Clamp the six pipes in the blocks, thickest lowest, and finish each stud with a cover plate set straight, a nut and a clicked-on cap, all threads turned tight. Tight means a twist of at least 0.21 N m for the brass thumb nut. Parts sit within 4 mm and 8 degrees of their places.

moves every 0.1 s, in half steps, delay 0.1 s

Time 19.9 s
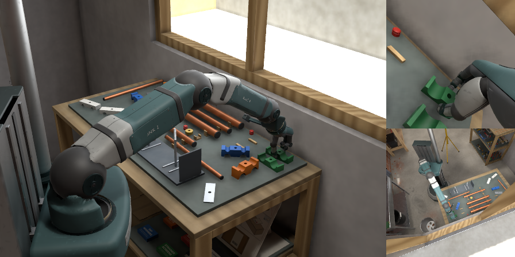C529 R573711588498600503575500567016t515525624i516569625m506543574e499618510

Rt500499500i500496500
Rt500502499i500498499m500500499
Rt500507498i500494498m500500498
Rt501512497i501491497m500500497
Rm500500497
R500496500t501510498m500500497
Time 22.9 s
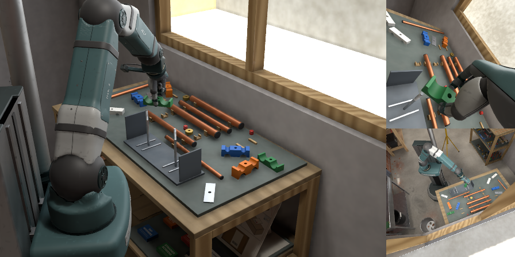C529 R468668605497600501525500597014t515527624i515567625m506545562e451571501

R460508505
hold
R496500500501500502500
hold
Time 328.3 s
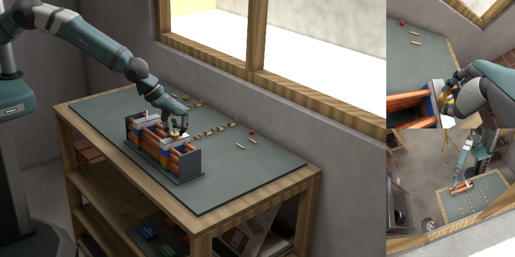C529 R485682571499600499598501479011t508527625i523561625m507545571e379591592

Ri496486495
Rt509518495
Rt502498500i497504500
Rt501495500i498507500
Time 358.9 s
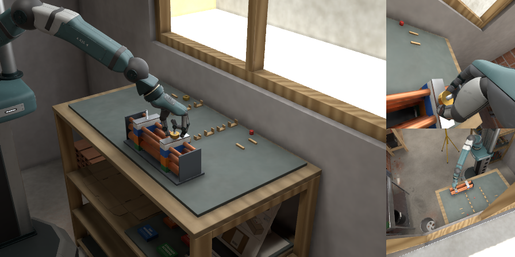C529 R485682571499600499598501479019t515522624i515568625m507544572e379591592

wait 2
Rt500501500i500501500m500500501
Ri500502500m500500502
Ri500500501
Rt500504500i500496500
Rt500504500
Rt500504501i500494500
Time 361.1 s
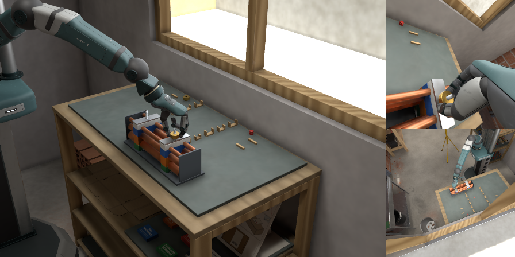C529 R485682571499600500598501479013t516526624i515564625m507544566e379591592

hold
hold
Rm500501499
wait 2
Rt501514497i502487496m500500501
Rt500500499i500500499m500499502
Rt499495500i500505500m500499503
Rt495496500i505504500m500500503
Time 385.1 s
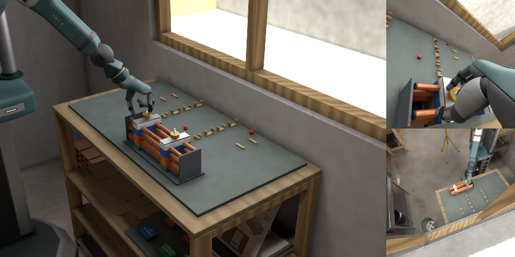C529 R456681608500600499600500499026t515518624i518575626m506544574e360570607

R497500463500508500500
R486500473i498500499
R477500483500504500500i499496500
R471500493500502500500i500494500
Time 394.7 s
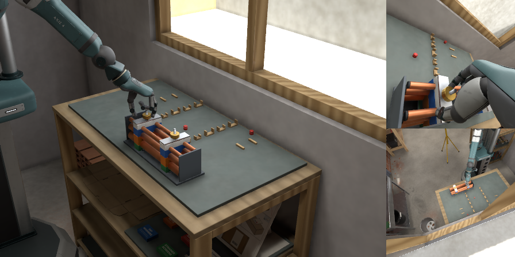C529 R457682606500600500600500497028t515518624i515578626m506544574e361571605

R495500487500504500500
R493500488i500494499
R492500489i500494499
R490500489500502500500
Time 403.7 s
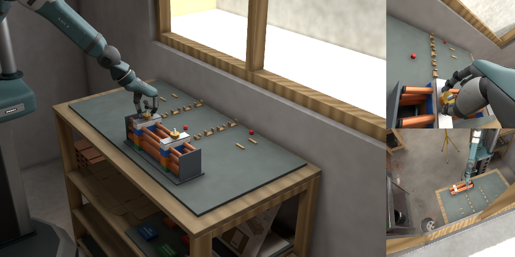C529 R460682606499600500600501497010t507527625i524560625m507545570e363573605

hold
hold
R498500496500500500500t502498499i497504500
R497500495t501495499i497507500
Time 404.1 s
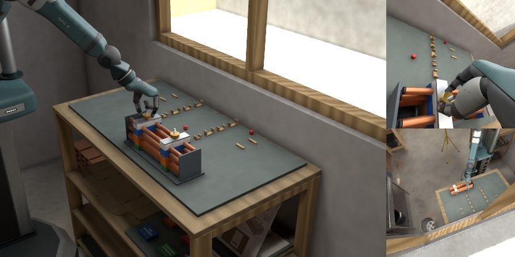C529 R460682606499600500600501497012t516526625i517562626m507545570e364573606

Rt499495500i499507500
Rt493497500i506503500
R500500500t485502500i513498500
Rt482507500i516493500
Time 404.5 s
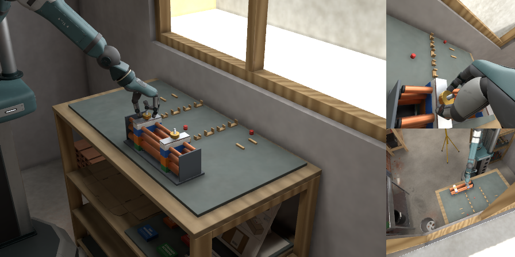C529 R460682606499600500600501497021t515521625i516569626m507545571e363573605

Rt487509500i512492500
Rt497511500i504490499
Rt507514499i495486497
Rt513516498i491483495
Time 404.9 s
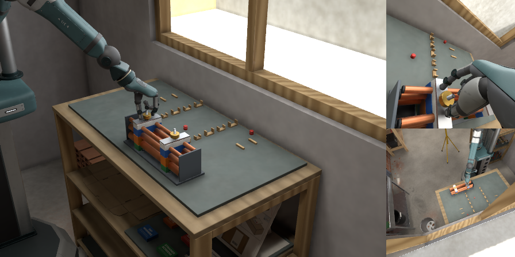C529 R460682606499600500600501497009t498529625i532561626m507545571e363573605

Rt515511499i493489496
Ri493490496
Rt515511498i493490495
Rt514512497i492490495
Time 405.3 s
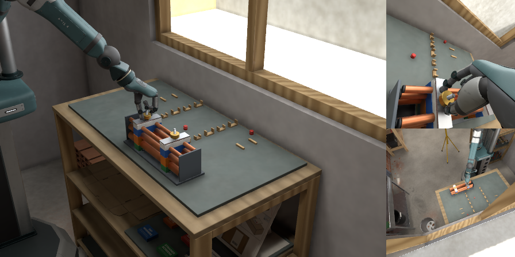C529 R460682606499600500600501497006t502530625i529556625m507545571e363573605

Rt514514496
Rt515515495i493489494
Rt514516495i494488495
R501498493t513517495i495487495
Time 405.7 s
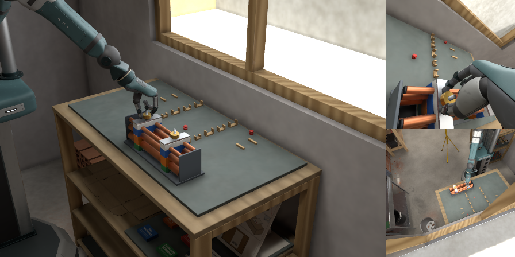C529 R460682606499600500600501497010t508527625i523559625m507545571e363573606

hold
Rt505499499i496504500
Rt504495499i497506500
Rt503495500i497507500
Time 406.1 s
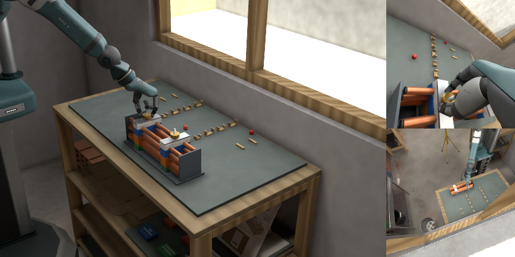C529 R460682607499600500600501498013t514526625i517562626m507545571e363573606

Rt496496500i502504500
R500500500t488500500i510500500
Rt483505500i516495500
Rt484508500i515492500
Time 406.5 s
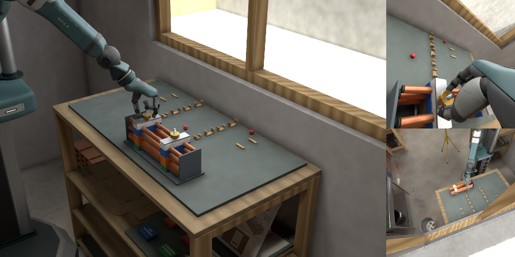C529 R460682606499600500600501497021t513521624i518569626m507545571e363573605

Rt492510500i507491499
Rt503513500i498487498
Rt511516499i492484496
Rt515511499i492487496
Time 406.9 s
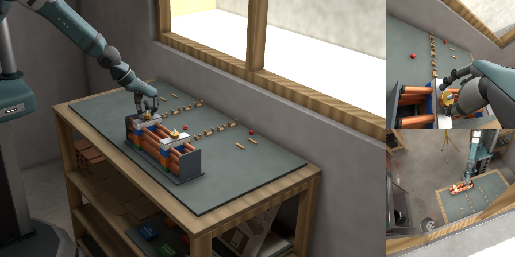C529 R460682606499600500600501497006t499530625i531558625m507545571e363573605

hold
Rt514510498i493489495
Rt515511498i493489495
Rt515513497i492489495
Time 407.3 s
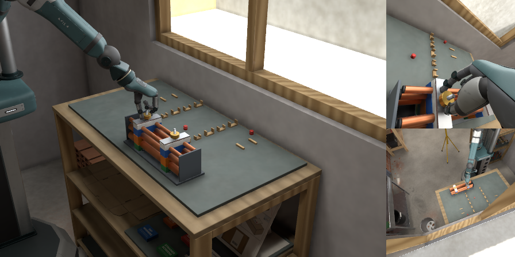C529 R460682606499600500600501497006t502530625i529557625m507545571e363573605

Rt516514496i492489494
Rt517515495i493488494
Ri494487494
Rt517516495i496486495
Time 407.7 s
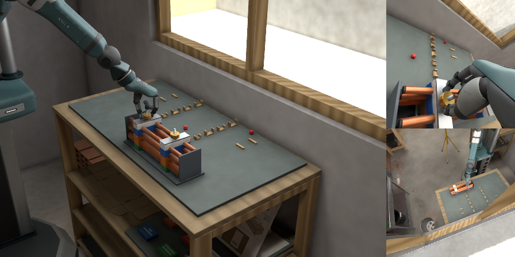C529 R460682606499600500600501497010t503528624i522560625m507545571e364573605

Rt513499501i495503501
Rt512497501i497505501
Rt510496501i498507500
Rt501496500i501504499
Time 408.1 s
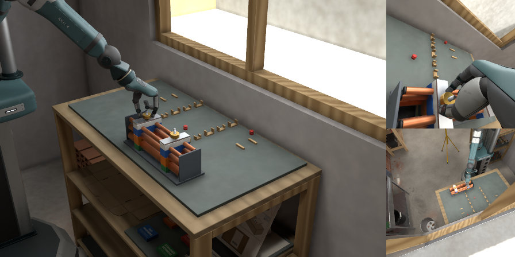C529 R460682606499600500600501497016t514524625i515565626m507545571e363573606

Rt492498500i508502500
Rt485503500i514497500
Rt482508500i516493500
Rt488509500i510491500
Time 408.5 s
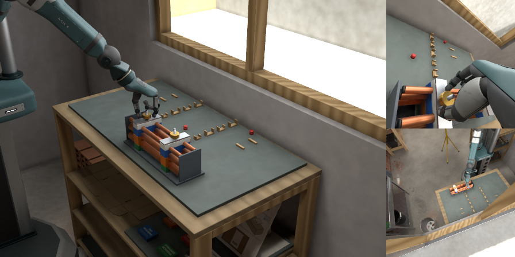C529 R460682606499600500600501497020t509522625i522568626m507545571e363573605

Rt499512499i502489498
Rt509515498i493485496
Rt513516498i491484495
Rt515510499i493489496
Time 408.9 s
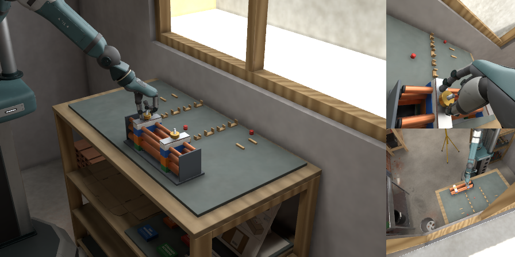C529 R460682606499600500600501497004t499531625i530557625m507545571e363573605

hold
Rt515511498i493490495
Rt514513497i492490495
Rt514514496
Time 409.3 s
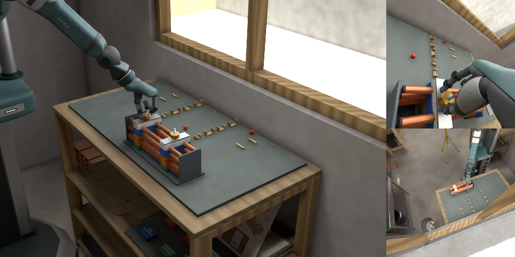C529 R460682606499600500600501497007t503529625i528557625m507545571e363573605

Rt515515495i493489495
Rt515516495i494488495
Rt516517495
R501498488i497487495
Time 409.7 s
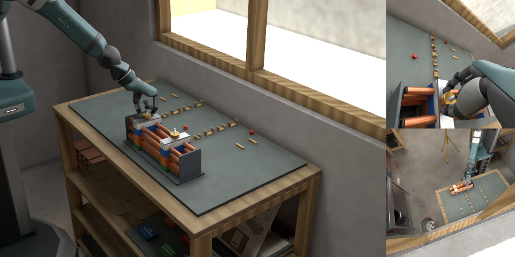C529 R460682607499600500600501498011t506526624i521560625m507545571e363573606

Rt503512497i499491497
Rt497498500i498501500
R498498483t496488501i497510501
Rt496488501i497510501
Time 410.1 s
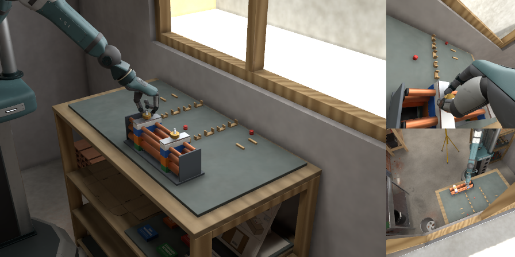C529 R460682608499600500600501498004t521533623i517559625m507545571e364573606

hold
R499500498t497497500
R499500503t498499500i501501500
R499500503t501500500i500499500
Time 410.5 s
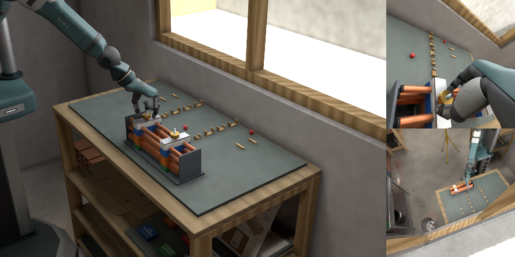C529 R460682605499600500600501497021t517521624i515569626m507545571e364573605

Rt500501500i500501500m500499501
Rt499501500i500502499m499500502
R499500498t498501500
Rt498497500i500506499m500500502
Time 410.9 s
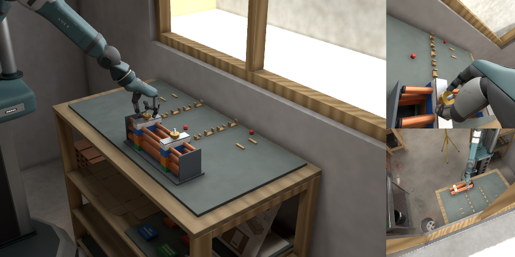C529 R460682606499600500600501497020t517522624i515569626m507544571e364573605

Ri500505500
Rm500499501
Rm500499501
R503492501
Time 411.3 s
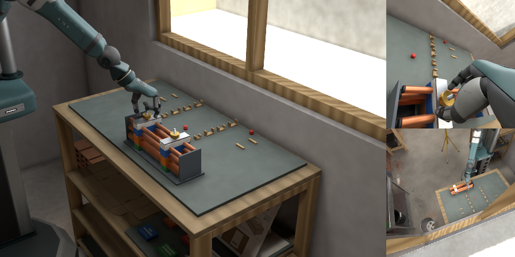C529 R460682606499600500600501497025t515519624i515575625m506544573e363573605

R510474506
R522460516500496500500
R536458535500492500500
R550472553500490500500
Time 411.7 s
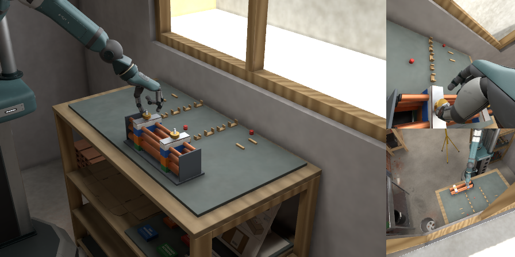C529 R463676608499600500600501499025t515519624i515575625m506544574e363573606

R558504562500490500500
R557534565502490499500
R553554562501490497500
R550562560501490497500
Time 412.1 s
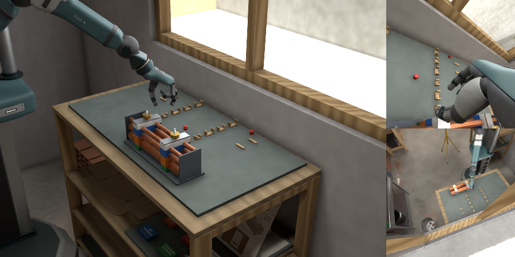C529 R475679621499600500600501506025t515519624i515575625m506544574e370579610

R548566556501492497500
R547568555502492499500
R545568555500492500500
R542564550501494497500
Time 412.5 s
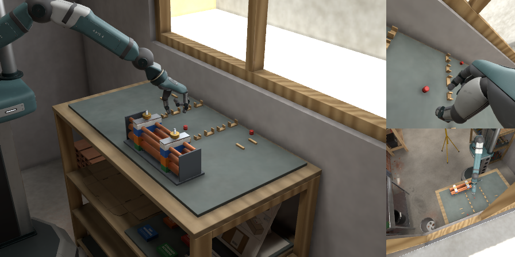C529 R486692632499600500599501512025t515519624i515575625m506544574e381593615

R534550539501496497500
R523534526501496497500
R509516513
hold
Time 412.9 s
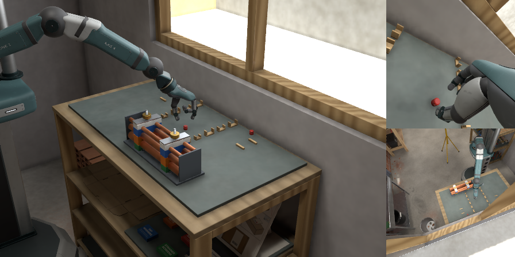C529 R492702639500600500599500516025t515519624i515575625m506544574e388606619

hold
R500498500500500500500
hold
R500500500
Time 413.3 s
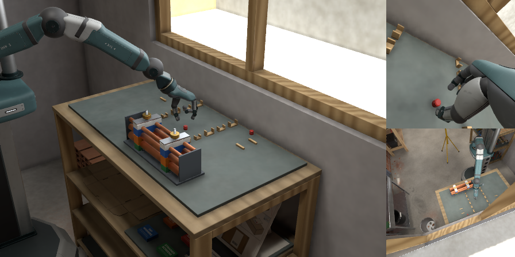C529 R492702640500600500599500516025t515519624i515575625m506544574e388606619

R500506500t500505500i500496500
R501524497
R503542496i500496500
R504546498t500501500i500499500
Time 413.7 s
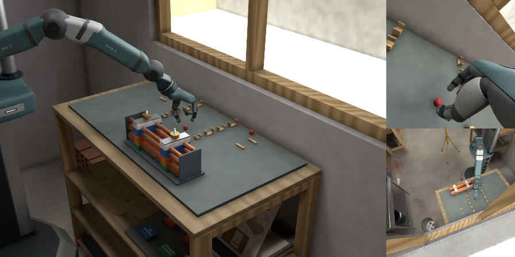C529 R492705639500600500599500516020t515523624i515572625m506544574e389608619

R500538500t500506499i500494499m500500499
R500518500t500499500i500499500m499500500
Rt501507499i501493499m500500499
R499500498t501512497i501488497m500500497
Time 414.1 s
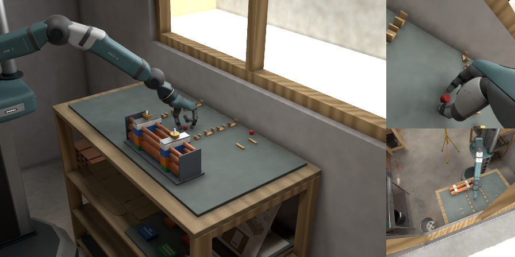C529 R493712639500600500599500516016t515525624i516569625m506543574e390613620

Rt501512498
Ri500493499m500500497
Rt500503500i500497500m500500497
R500496500t500504500m500500497
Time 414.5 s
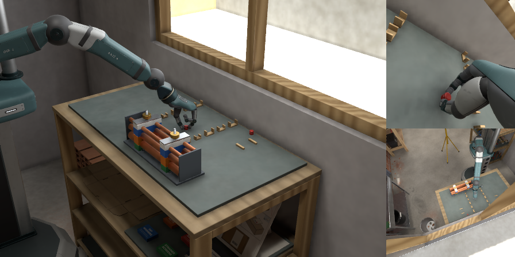C529 R492712639500600500599500516003t516534623i516561624m506543570e390613620

R500486500t500505499i501495499m500500497
R499470494500502500500t500506499i501494499m500500497
R497452477500504500500m500500497
R494442454500506500500t501506498i501493498m500500497
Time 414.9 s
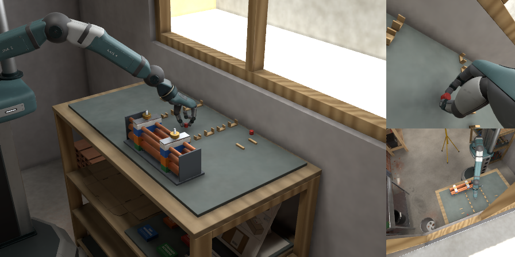C529 R492708638500600500599500515003t516534623i516560624m506544566e390610619

R493440431500510500500t501507498
R491442419500512500500m500501498
R492442412501514502500
R492440412501514502500
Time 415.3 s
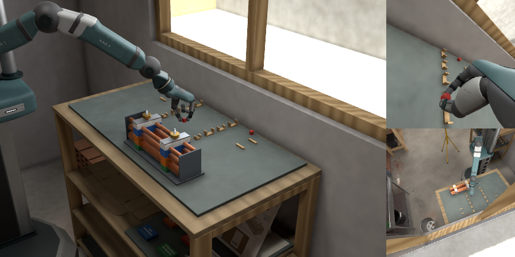C529 R491695624501600500600499507003t516534623i516560624m507544564e386600614

R492442412500514500500
R491444410500514500500
R490444408498514501500
R491448405498514501500
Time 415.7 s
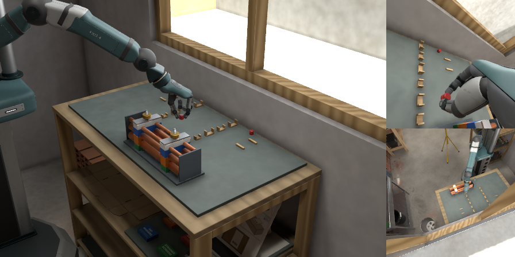C529 R489683606501600500600499497003t516534623i516560624m507545563e381592606

R490454404500514500500
R489462402500516500500
R489470397500516500500
R491482401501516502500
